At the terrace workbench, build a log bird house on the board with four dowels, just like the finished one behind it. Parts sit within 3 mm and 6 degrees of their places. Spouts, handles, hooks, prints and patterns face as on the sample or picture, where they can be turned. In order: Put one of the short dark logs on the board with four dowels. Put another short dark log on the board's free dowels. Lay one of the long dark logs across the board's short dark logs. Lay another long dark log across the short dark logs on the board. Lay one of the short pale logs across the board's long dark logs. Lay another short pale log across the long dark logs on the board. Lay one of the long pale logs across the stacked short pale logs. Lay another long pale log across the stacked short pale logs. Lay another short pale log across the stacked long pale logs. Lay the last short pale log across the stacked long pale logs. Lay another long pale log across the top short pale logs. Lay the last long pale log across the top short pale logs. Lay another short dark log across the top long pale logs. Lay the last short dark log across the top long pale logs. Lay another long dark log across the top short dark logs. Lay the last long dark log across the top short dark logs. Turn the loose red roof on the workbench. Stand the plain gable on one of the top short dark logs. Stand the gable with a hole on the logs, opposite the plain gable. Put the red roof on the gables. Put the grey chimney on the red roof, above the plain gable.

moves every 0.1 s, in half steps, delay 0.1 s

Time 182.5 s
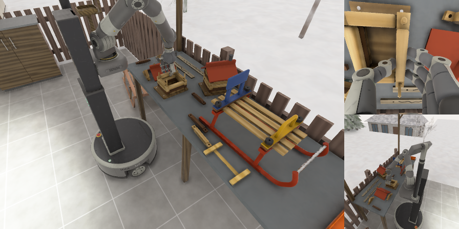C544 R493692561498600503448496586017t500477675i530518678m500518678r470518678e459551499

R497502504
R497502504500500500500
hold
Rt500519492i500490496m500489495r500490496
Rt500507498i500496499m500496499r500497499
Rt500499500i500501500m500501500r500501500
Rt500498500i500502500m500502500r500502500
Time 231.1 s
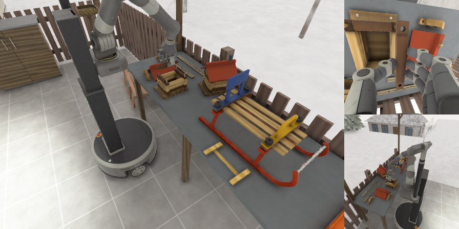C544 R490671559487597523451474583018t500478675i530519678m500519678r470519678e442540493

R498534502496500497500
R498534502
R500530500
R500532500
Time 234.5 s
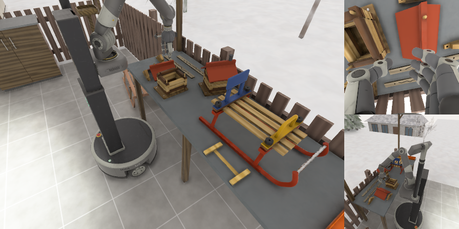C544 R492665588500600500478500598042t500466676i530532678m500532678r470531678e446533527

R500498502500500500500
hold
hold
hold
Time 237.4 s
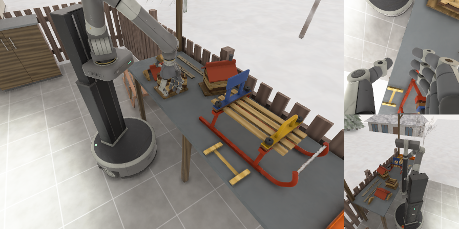C544 R494665464500600500571500570042t500466676i530532678m500532678r470531678e418533472

B500500421
B500500423
B500500425
B500500428
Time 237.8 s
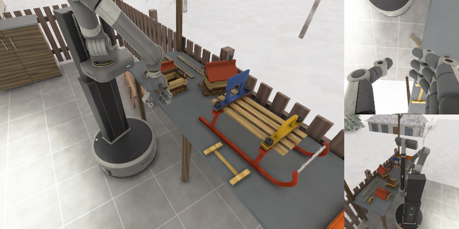C544 R476665438500600500586500550042t500466676i530532678m500532678r470531678e404533464

B500500432
B500500436
B500500439
R502500500 B500500444
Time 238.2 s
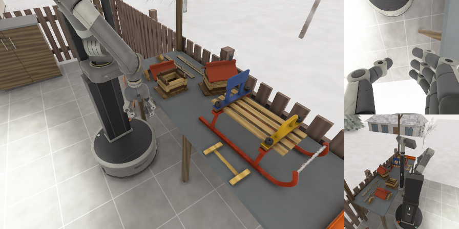C544 R455665420500600500595500531042t500466676i530532678m500532678r470531678e391533461

B500500449
B500500454
B500500460
B500500465
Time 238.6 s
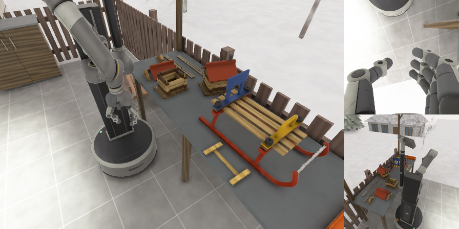C544 R438665410500600500599500515042t500466676i530532678m500532678r470531678e381533460

B500500471
B500500477
B500500483
R502500502 B500500489
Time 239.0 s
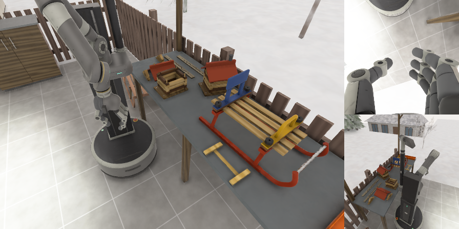C544 R427665405500600500600500506042t500466676i530532678m500532678r470531678e375533461

B500500495
B502500499
B508500500
B515500500
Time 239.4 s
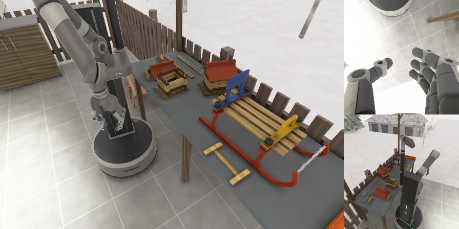C544 R425665404500600500600500504042t500466676i530532678m500532678r470531678e374533461

B521500500
B527500501
B533500501
R502500498 B538500500
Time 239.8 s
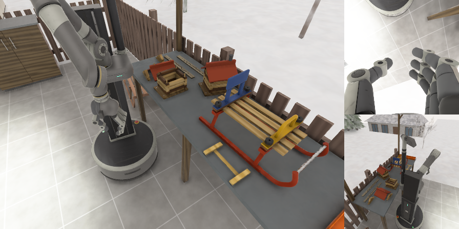C544 R428665396500600500600500504042t500466676i530532678m500532678r470531678e377533452

B544500500
B549500500
B553500500
B557500500
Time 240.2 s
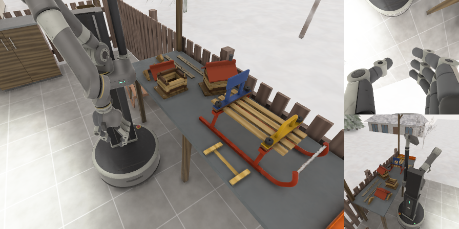C544 R435665378500600500600500504042t500466676i530532678m500532678r470531678e384533435

B561500500
B565500500
B568500500
B569500500
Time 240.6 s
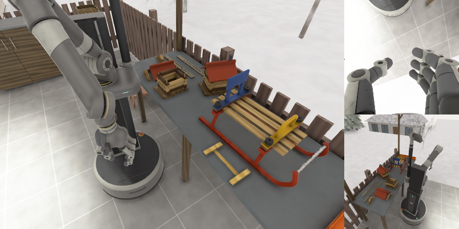C544 R445665353500600500600500504042t500466676i530532678m500532678r470531678e394533410

B570500500
B572500500
B572500501
B572500501
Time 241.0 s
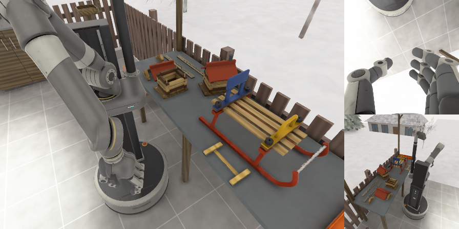C544 R456665324500600500600500504042t500466676i530532678m500532678r470531678e405533381

B571500500
B570500500
B567500500
B565500500
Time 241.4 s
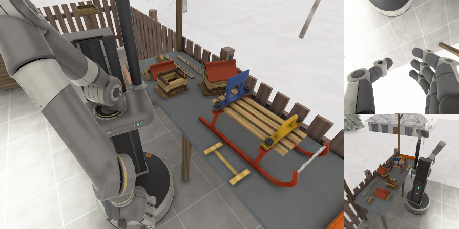C544 R468665295500600500600500504042t500466676i530532678m500532678r470531678e417533351

B562500500
B558500500
B554500500
B550500500
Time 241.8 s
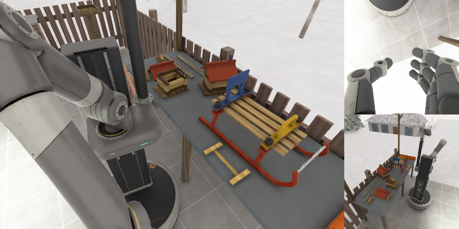C544 R478665269500600500600500504042t500466676i530532678m500532678r470531678e427533326

B544500500
B539500500
B534500500
B528500500
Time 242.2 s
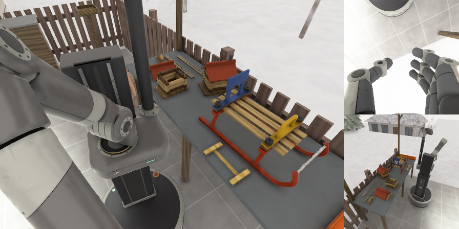C544 R486665251500600500600500504042t500466676i530532678m500532678r470531678e434533307

B522500500
B515500500
B509500500
B503500501
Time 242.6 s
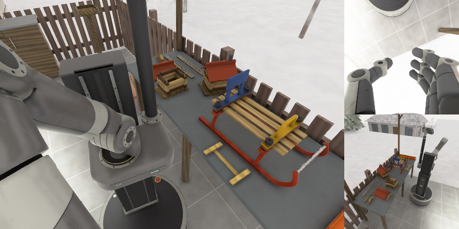C544 R489665241500600500600500504042t500466676i530532678m500532678r470531678e438533298

B500500508
B499500519
B500500532
B500500542
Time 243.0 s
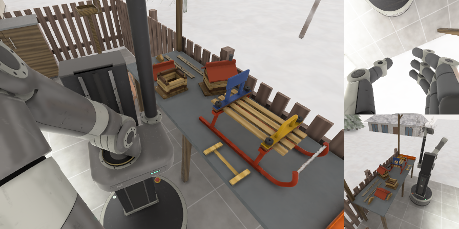C544 R492665242500600500600500507042t500466676i530532678m500532678r470531678e440533297

R502500500 B500500552
B500500560
B500500567
R502500500 B500500572
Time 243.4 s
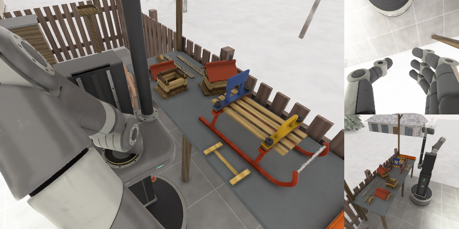C544 R510665250500600500598500522042t500466676i530532678m500532678r470531678e450533296

B500500575
B500500577
B500500576
B500500573
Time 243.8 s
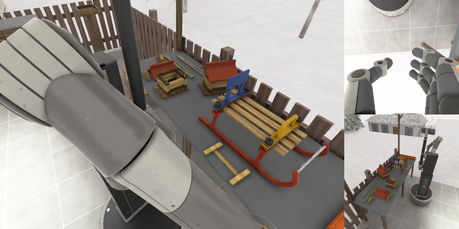C544 R534665268500600500590500543042t500466676i530532678m500532678r470531678e464533299

B500500569
B500500563
B500500556
B500500547
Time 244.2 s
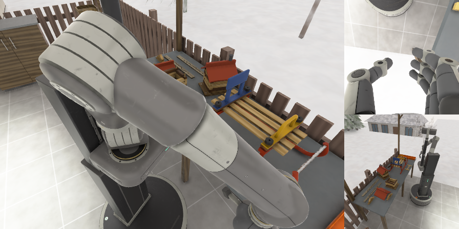C544 R552665289500600500579500562042t500466676i530532678m500532678r470531678e477533304

B500500536
R498500498 B500500524
B500500513
R498500498 B503500507
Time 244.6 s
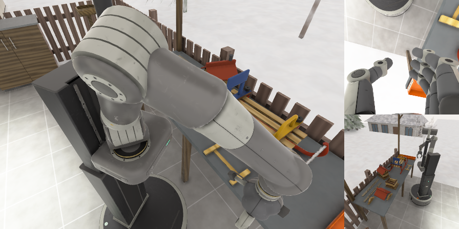C544 R559665301500600500571500570042t500466676i530532678m500532678r470531678e483533308

B511500513
B522500526
B534501541
R504502503 B544502553
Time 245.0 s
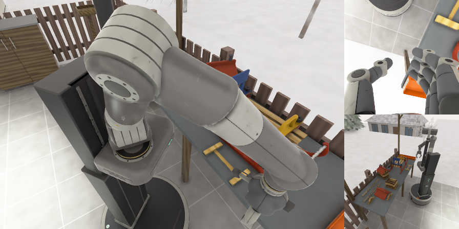C544 R566665304500600500568500573042t500466676i530532678m500532678r470531678e490533308

B551503561
B556503567
B559504571
B560504572
